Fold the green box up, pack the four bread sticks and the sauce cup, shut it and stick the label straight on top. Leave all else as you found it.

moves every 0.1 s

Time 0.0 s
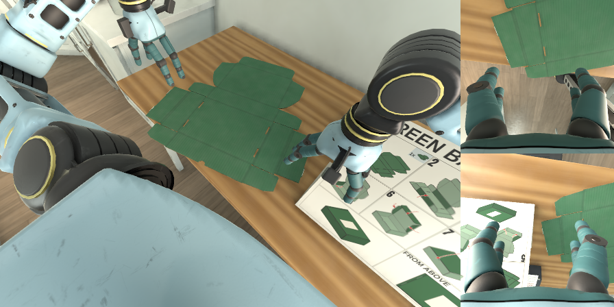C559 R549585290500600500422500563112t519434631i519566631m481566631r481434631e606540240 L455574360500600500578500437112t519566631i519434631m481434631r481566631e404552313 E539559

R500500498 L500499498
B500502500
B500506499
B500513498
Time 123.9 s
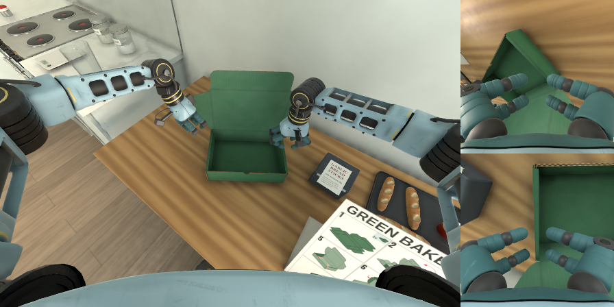C556 R552633347500600500400500504022t519481609i519519609m481520609r481481609e602564290 L472621354537592489443532576023t519520609i519480609m481480609r481520609e412552296 E500556

L454474510523539477500e469516481
L453475508524535480500e472514480
R500499499 L455477506524530483500
L459480504522525486500
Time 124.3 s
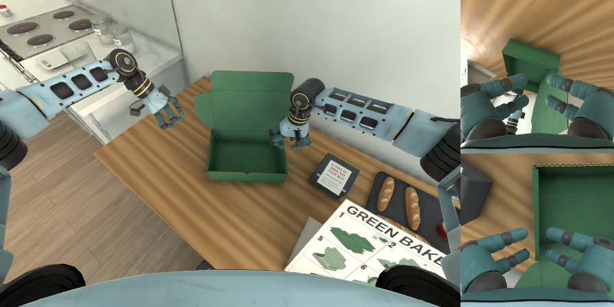C556 R552633347500600500400500504022t519481609i519519609m481520609r481481609e602564290 L458613357554584493484518597023t519520609i519480609m481480609r481520609e402557289 E500556

L466484502519519490500
L476488501514513493500
L486493500509508496500
L493497499
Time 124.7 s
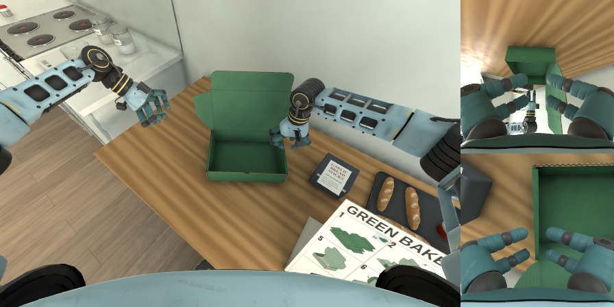C556 R552633347500600500400500504022t519481609i519519609m481520609r481481609e602564290 L449609358561579497503501600023t519520609i519480609m481480609r481520609e397558285 E500556

hold
hold
hold
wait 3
L502499498
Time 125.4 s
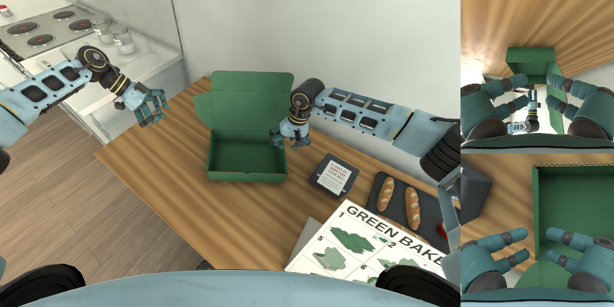C556 R552633347500600500400500504022t519481609i519519609m481520609r481481609e602564290 L448609358562579498504500600023t519520609i519480609m481480609r481520609e397558285 E500556

hold
hold
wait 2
L500499499t500502503i500499503m500499503r500501503
Lt500511513i500489513m500489513r500511513
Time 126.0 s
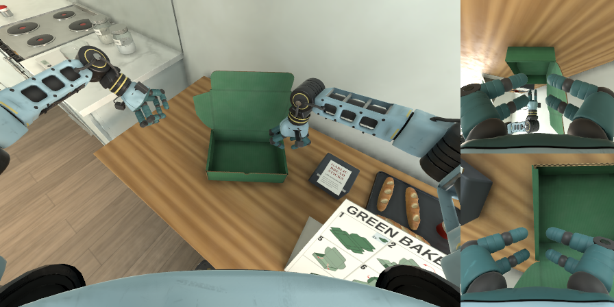C556 R552633347500600500400500504022t519481609i519519609m481520609r481481609e602564290 L449609358562579498504500600025t519521611i519479611m481479611r481521611e397558285 E500556

Lt500526521i500472521m500472521r500528521
Lt500536519i500461519m500461519r500539519
Lt500534509i500465510m500465510r500535510
Li500480503m500480503r500520503
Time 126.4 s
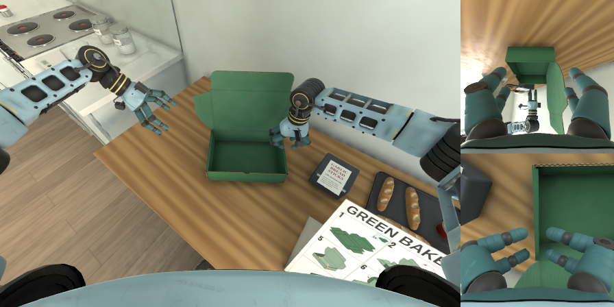C556 R552633347500600500400500504022t519481609i519519609m481520609r481481609e602564290 L449609358562579498504500600103t519560632i519441632m481441631r481559632e397558285 E500556

Lt500510499i500489499m500489499r500511499
Lm500495500
Li500497500
Rt500498503i500502503m500502503r500498503
Rt500488513i500512513m500511513r500488513
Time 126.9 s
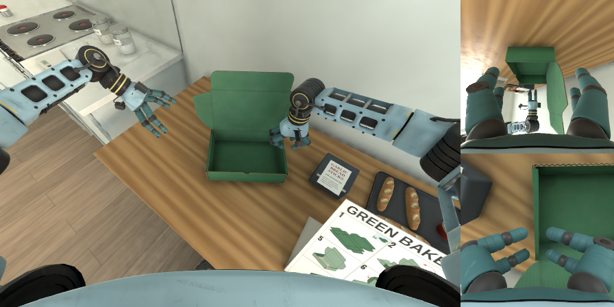C556 R552633347500600500400500504023t519480610i519519609m481520609r481480609e602564290 L449609358562579498504500600112t519566631i519434631m481434631r481566631e397558285 E500556

Rt500474520i500529521m500528521r500471521
Rt500464518i500540519m500539519r500461519
Rt500466509i500535511m500535511r500465511
Ri500520503m500520503r500480503
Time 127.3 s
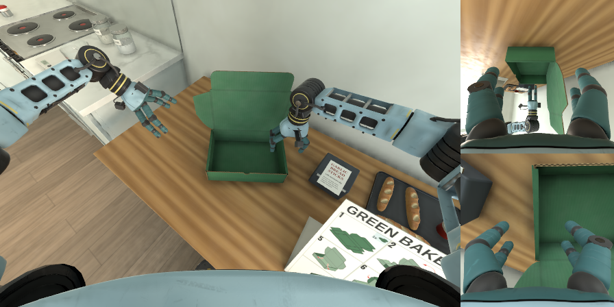C556 R552633347500600500400500504095t519444631i519555631m481555632r481445632e602564290 L449609358562579498504500600112t519566631i519434631m481434631r481566631e397558285 E500556

Rt500490500i500511500m500511500r500489500
Rr500495499
Rt500499500
R505498494500501500500t500512500i500489500m500489500r500511500 Lt500487500i500512500m500512500r500488500
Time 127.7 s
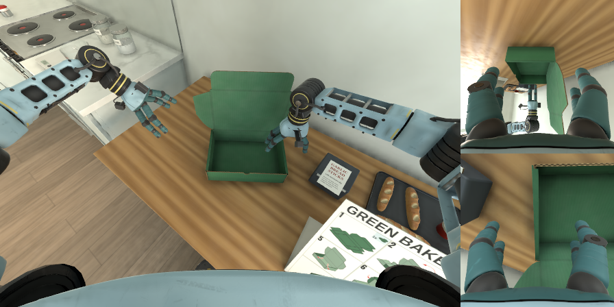C556 R552633347500600500400500504112t518434631i519566631m481566631r481434631e602564290 L449609358562579498504500600112t519566631i519434631m481434631r481566631e397558285 E500556

R514497487500503500500r500512500
R527494476500506500500t500511499i500489499r500511499 Lt500488500r500488500
R538492466500509500500t500510499i500490499m500491499r500510499 Lt500489500i500510499m500510499r500489500
R548490457500511500500t500511500i500490500m500490500r500511500 Lt500488500i500510500m500510500r500489500
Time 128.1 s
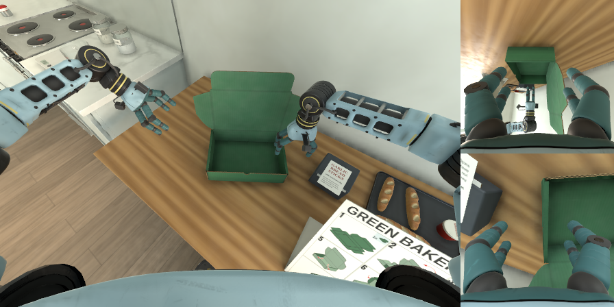C556 R559632341500600500400500509088t519448631i519553631m481554632r481447631e609563284 L449609358562579497504500600088t519551631i519447631m481447631r481552631e397558285 E500556

R556488450500513500500t500513500i500488500m500490499r500512500 Lt500488500i500511500m500511500r500489500
R562488446499515500500t500513500i500488500m500489500r500512500 Lt500489500i500511500m500511500r500489500
R566489445499516500500t500512500i500489500m500489500r500512500 Lt500488500i500511500m500511500r500489500
R571493449499516500500t500510500i500489500m500488500r500512500 Lt500488500i500511500m500511500r500489500
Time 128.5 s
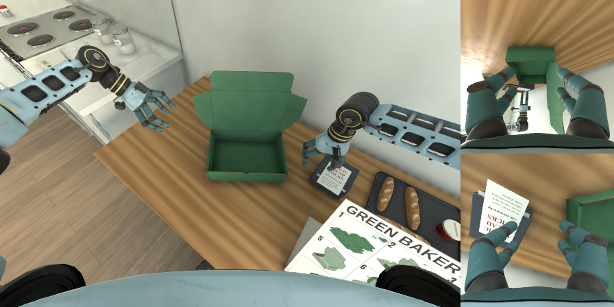C556 R577628326500600501403500524060t519464631i519540631m481541631r481461631e623559266 L449609358562579497504500600061t519536631i519459631m481459631r481540631e397558285 E500556

R576498457499516500500t500505500i500490500m500488500r500505500 Lt500488500i500511500m500511500r500489500
R581504468499516500500t500503500i500495500m500495500r500505500 Lt500488500i500512500m500512500r500488500
R584510479499516500500i500495500m500495500r500504500 Lt500488500i500512500m500512500r500488500
R585514486499516499500t500506499i500493499m500493499r500509499 Lt500489500i500513500m500513500r500487500
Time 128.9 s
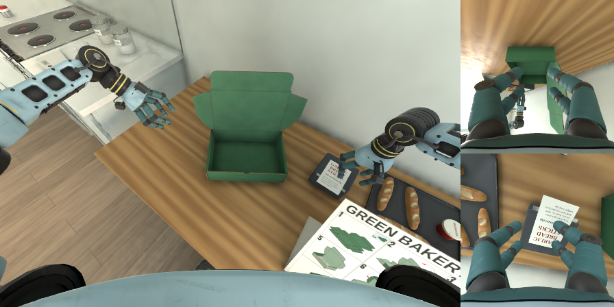C556 R601629316499600500409499541046t519470631i519532631m481532631r481468631e629554247 L449608359562579498504500600033t519521631i519472632m481472632r481527632e397558286 E500556

R585516491500516499500t500501500i500498500m500497500r500502500 Lt500494500i500513500m500513500r500487500
R581516493500514499500 Lt500496500i500506500m500506500r500494500
R574515493500513499500m500501500r500498500 Li500506499m500507499r500495499
R563512494500511499500i500501500 Lt500495498i500507497m500507497r500493497
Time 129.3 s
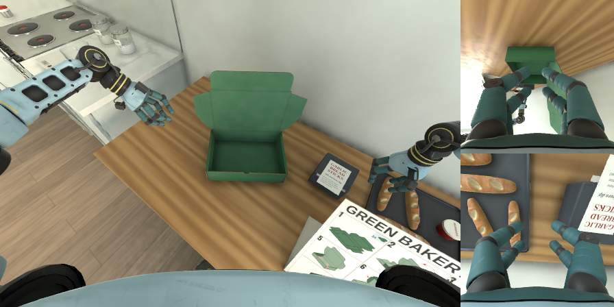C556 R627634313499600500416499555042t519471631i519529631m481529631r481471631e630552242 L449609359561579498504500600015t519514631i519482632m481483632r481516632e397558285 E500556

R552510495500509499500 Lt500499500i500504500m500503500r500498500
R537507497501507499500 Lt500501500m500501500r500499500
R521504498
Lt500501500
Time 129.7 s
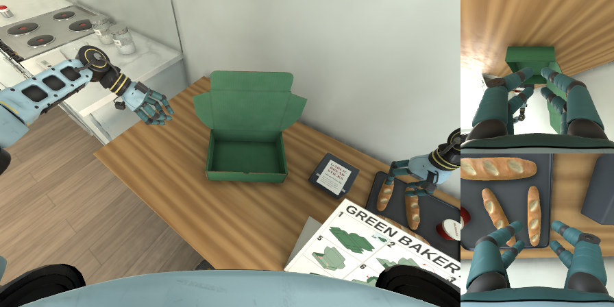C556 R641637312499600500421499562042t519471631i519529631m481529631r481470631e630553242 L448609359561579498504500600011t519514631i519486631m481486631r481513631e397558285 E500556

hold
R500499499
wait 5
R499499500 L498499499
hold
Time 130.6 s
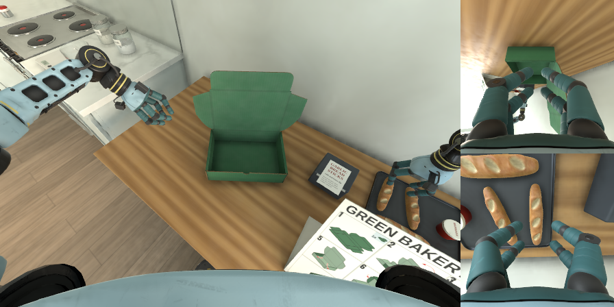C556 R642637313500600500422500562043t519471631i519530631m481529631r481470631e630553242 L448609359561579498504500600011t519514631i519486631m481486631r481513631e397558285 E500556

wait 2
R499499499
hold
R499501499
R500511498
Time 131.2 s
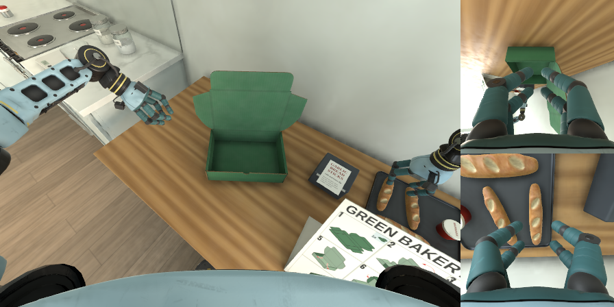C556 R642638313500600500422500562043t519471631i519530631m481529631r481470631e630553242 L448608359561579498504500600011t519514631i519486631m481486631r481513631e397558285 E500556

R501523497
R501535497
R502542497500500499500
R501540498
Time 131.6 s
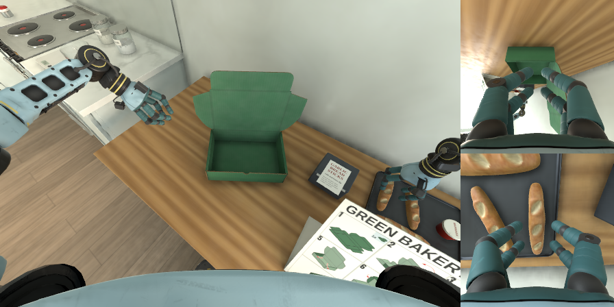C556 R642649312500600500422500562043t519471631i519530631m481529631r481470631e629556246 L448608359561579498504500600011t519514631i519486631m481486631r481513631e397558285 E500556

R501534498
R500523498
R499514499t500505500i500495500m500495500r500505500
hold
